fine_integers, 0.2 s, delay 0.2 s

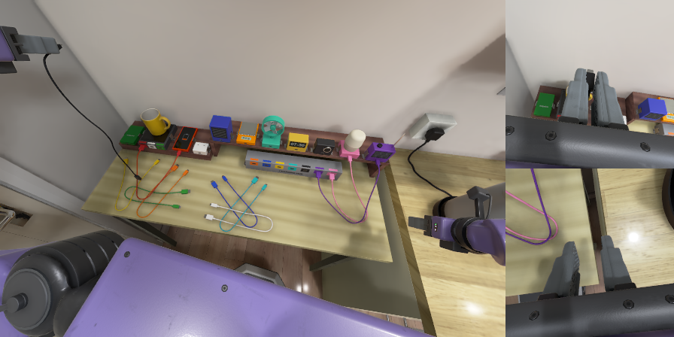R 401 -388 147, 43 5 -90, 12 -99 0, 28. L 409 549 486, 89 10 -45, 12 -99 0, 11. Base. Head 16 57. Camera 117 19 680, 52 15 -84, 28 -96 0
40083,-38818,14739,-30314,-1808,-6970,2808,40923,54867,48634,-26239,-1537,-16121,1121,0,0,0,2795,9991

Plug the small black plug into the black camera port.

40083,-38822,14739,-30314,-1807,-6971,2864,40921,54864,48640,-26240,-1537,-16120,0,1,0,-2,2793,9991
